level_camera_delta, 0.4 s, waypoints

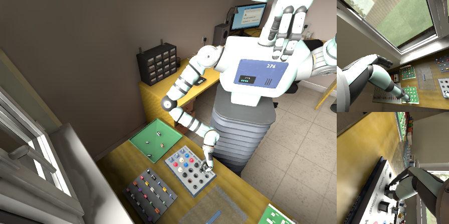R 147 843 386, -52 83 -20, 31 -3 -95, 5, tips 13 26 104, 13 51 105, 5 37 57. L 217 136 328, 0 100 0, 30 0 95, 81, tips 13 10 103, 18 -89 104, 3 -90 105. Base. Camera 875, -3 70 71, 100 5 0

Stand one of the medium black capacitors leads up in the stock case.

R500497499500500500504t500498500i500504500m500500500 L500500500 B500500500
